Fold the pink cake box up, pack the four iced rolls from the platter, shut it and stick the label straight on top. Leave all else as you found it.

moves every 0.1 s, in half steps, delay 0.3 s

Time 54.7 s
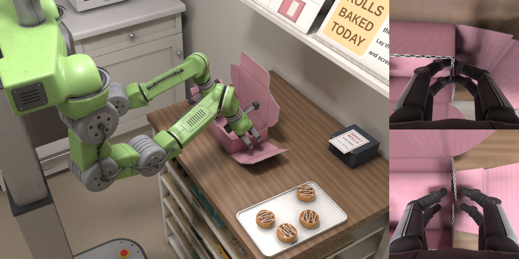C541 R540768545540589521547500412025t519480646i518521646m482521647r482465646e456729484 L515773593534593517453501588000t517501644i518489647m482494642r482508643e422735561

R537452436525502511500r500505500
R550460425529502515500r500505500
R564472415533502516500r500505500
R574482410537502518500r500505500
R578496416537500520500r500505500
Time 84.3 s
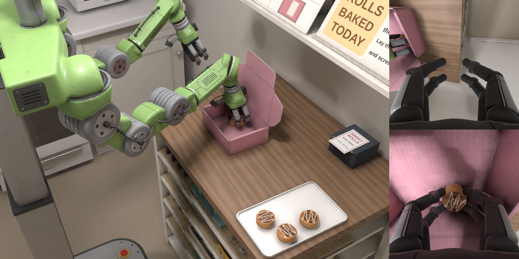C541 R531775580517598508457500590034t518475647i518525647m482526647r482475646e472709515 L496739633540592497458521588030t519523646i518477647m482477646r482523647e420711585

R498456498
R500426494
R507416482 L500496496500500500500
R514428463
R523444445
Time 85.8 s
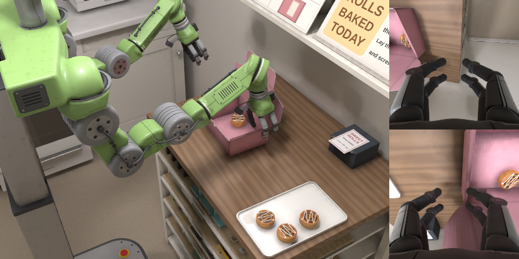C541 R553754535517598508457500590047t518469647i518532647m482532647r482469647e478709489 L496739633540592497458521588030t519523646i518477647m482477646r482523647e420711585

R535512370498500502500
R533514368496500502500
R533514370496500504500
R533516370
R533514370498500502500
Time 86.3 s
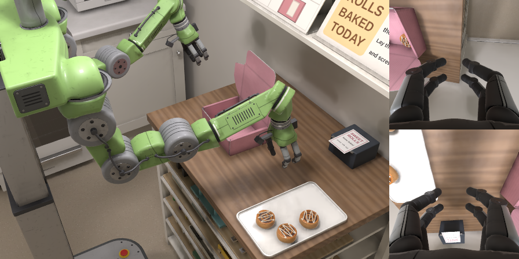C541 R564757501515599508457500590047t518469647i518532647m482532647r482469647e482711475 L496739633540592497458521588030t519523646i518477647m482477646r482523647e420711585

R533514368496500502500
R530512378496500502500
R518508423
R505502474
Re506510500
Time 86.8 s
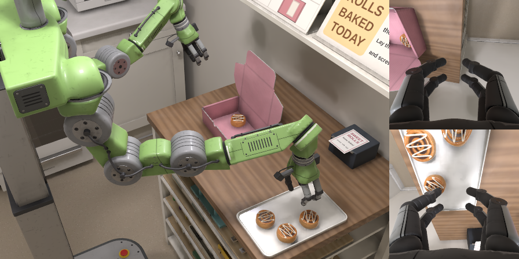C541 R574761466511599506456500590047t518469647i518532647m482532647r482469647e491709461 L496739633540592497458521588030t519523646i518477647m482477646r482523647e420711585

hold
hold
hold
hold
R496498500
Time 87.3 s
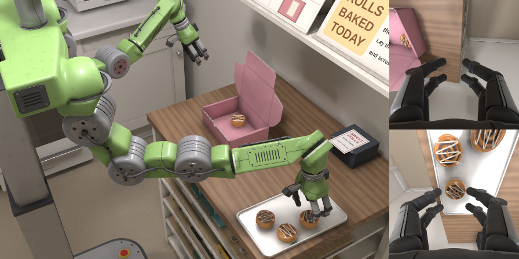C541 R575762460511599505456500590047t518469647i518532647m482532647r482469647e491710460 L496739633540592497458521588030t519523646i518477647m482477646r482523647e420711585

R496498502
hold
hold
hold
R498514502t500498500i500502500m500502500r500498500e502494502
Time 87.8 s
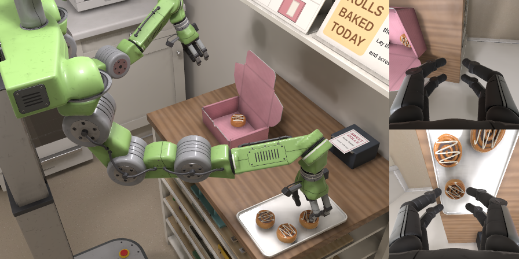C541 R575762460511599505456500590047t518469647i518532647m482532647r482469647e491710460 L496739633540592497458521588030t519523646i518477647m482477646r482523647e420711585

R500532504t500492500i500507500m500507500r500492500
R500540504500502500500t500493500
R500540502
R502538502500500500500r500498500
R500536504
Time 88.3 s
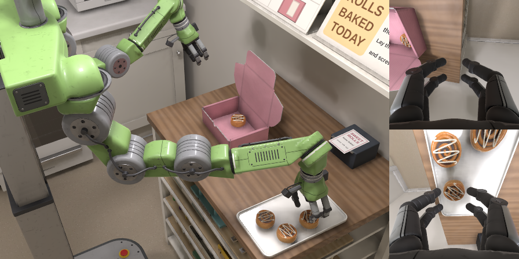C541 R575766461511599505456500590055t518464647i518535647m482535647r482465647e491710460 L496739633540592497458521588030t519523646i518477647m482477646r482523647e420711585

R500520502
R498506500
hold
hold
hold
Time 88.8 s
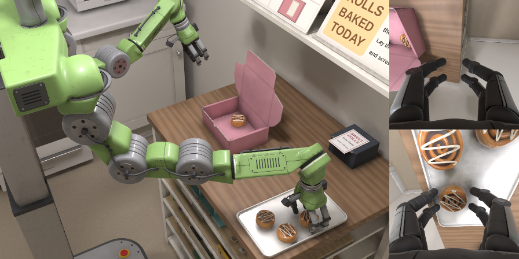C541 R576775462510599505457500590061t518462647i518538647m482538647r482461647e492713460 L496739633540592497458521588030t519523646i518477647m482477646r482523647e420711585

hold
Rt500506500i500494500m500494500r500506500
Rt500511500i500489500m500489500r500511500
Rt500512500i500488500m500488500r500512500
Rt500502499i500498499m500497499r500502499
Rt500502499i500497499m500497499r500502499
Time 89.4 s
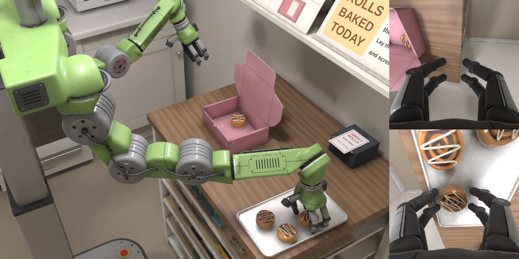C541 R576775462511599505457500590051t518467647i518534647m482534647r482466647e492713460 L496739633539592497458521588030t519523646i518477647m482477646r482523647e420711585

Rt500502499i500497499m500497499r500503499
Rr500504500
hold
R496490502t500502500
R494476506r500501500
R493464510
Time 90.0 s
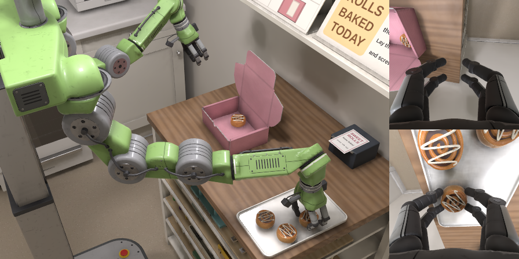C541 R576775462511599505457500590039t518472646i518527646m482528646r482472646e492713460 L496739633540592497458521588030t519523646i518477647m482477646r482523647e420711585

R491458512
R489456517
R487450523
R487458521
R493478512
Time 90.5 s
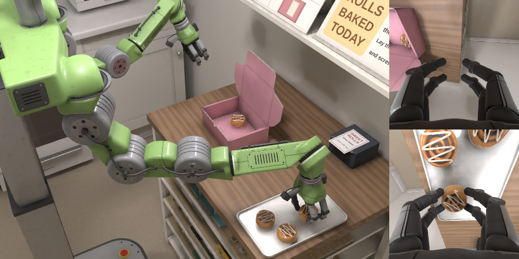C541 R575768464511599505457500590038t518473646i518527646m482527646r482473646e491710462 L496739633539592497458521588030t519523646i518477647m482477646r482523647e420711585

hold
hold
hold
hold
R483490551502500498500
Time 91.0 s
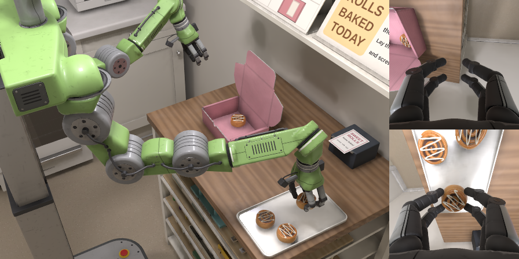C541 R574761467511599505457500590038t518474646i518527646m482527646r482473646e490708463 L496739633540592497458521588030t519523646i518477647m482477646r482523647e420711585

R469482604
R460478628502500496500
R460478628502500496500
R462478628502500496500
R464478626504500496500
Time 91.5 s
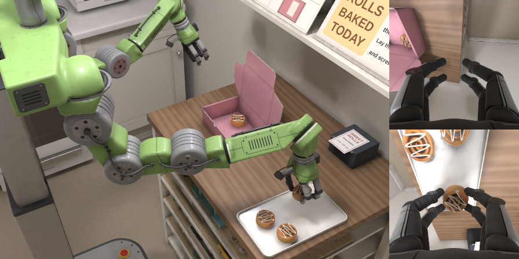C541 R570759481512599506457500590037t518474646i518527646m482527646r482473646e485709470 L496739633539592498458520588030t519523646i518477647m482477646r482523647e420711585

R464482622 L498498498
R462484622
R458486622502500498500
R454488620
R446494619502498498500
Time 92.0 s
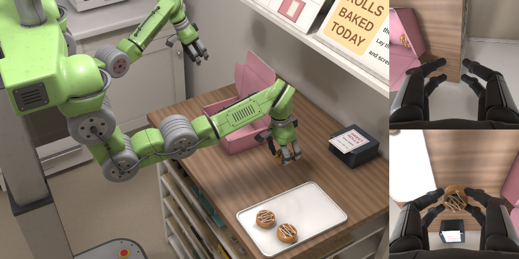C541 R561754515516599507457500590037t518474646i518527646m482527646r482473646e480707484 L496739633539592497458521588030t519523646i518477647m482477646r482523647e420711585

R444498617
R444506611
R449510603
R456522582
R467536562
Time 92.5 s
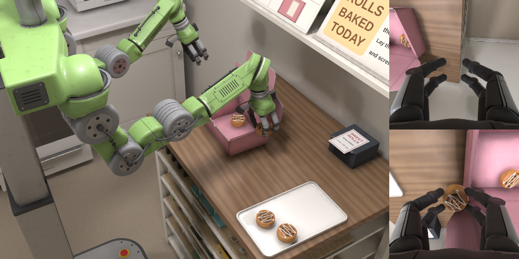C541 R548753547517598507457501590037t518474646i518527646m482527646r482473646e476704498 L496739633540592497458521588030t519523646i518477647m482477646r482523647e420711585

R480548535
R489556517
R496558504
R498554498502500500500
R498546496
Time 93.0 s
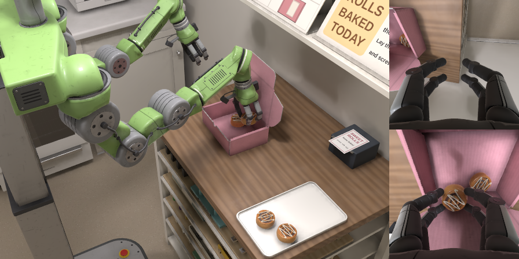C541 R539762565517598507457501590037t518474646i518527646m482527646r482473646e474706506 L496739633540592497458521588030t519523646i518477647m482477646r482523647e420711585

R498536496
R500518496
R500504498
hold
hold
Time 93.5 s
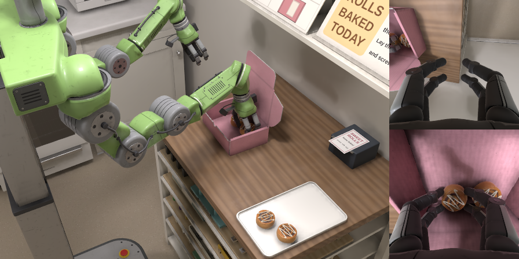C541 R539775565517598508457500590037t518474646i518527646m482527646r482473646e473711506 L496739633540592497458521588030t519523646i518477647m482477646r482523647e420711585

R498498496
hold
Rt500500501
Rt500498500i500501500m500501500r500499500
Rt500496500i500504500m500504500r500497500
Rt500496500i500505500r500496500
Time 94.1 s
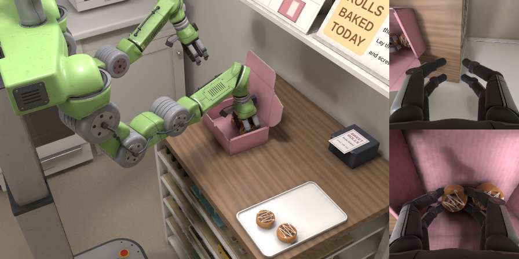C541 R539775565517598508457500590037t518473646i518527646m482527646r482473646e473711506 L496739633540592497458521588030t519523646i518477647m482477646r482523647e420711585

Rm500503500
R498494498
R498474498m500501500
R498442498
R501422490
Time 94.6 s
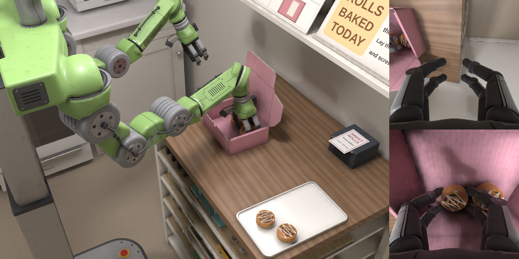C541 R539775565517598508457500590046t518469647i518531646m482531646r482469646e473711506 L496739633540592497458521588030t519523646i518477647m482477646r482523647e420711585

R509424478
R516438461
R523448447
R534464426
R547482401
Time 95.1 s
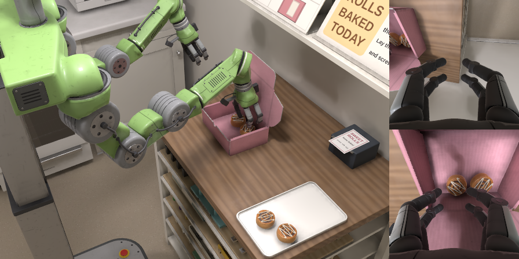C541 R541758562517598508457500590047t518469647i518532646m482531646r482469646e474704504 L496739633540592497458521588030t519523646i518477647m482477646r482523647e420711585

R550498385
R548502379500504500500
R542502378500506502500
R532504376498510502500
R522508375498514502500
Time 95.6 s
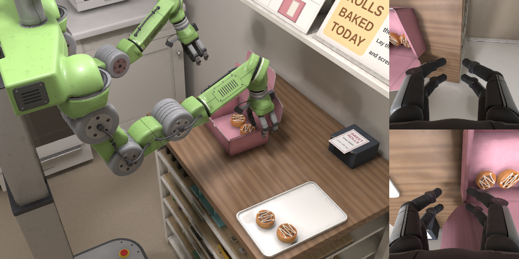C541 R553754536517598509457499591047t518469647i518532646m482531646r482469646e477705491 L496739633540592497458521588030t519523646i518477647m482477646r482523647e420711585

R510510373498520504500
R502512372498524506500
R498512372496526506500
R498512372496524506500
R498512374498524506500
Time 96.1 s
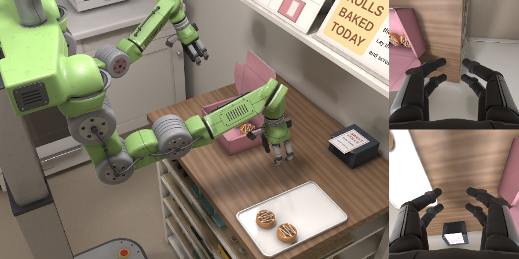C541 R558756503515599506471499596047t518469647i518532646m482531646r482469646e476708477 L496739633540592497458521588030t519523646i518477647m482477646r482523647e420711585

R498512372498526506500
R498514372496526506500
R498512372496526506500
R498512372498524506500
R497508400498520504500
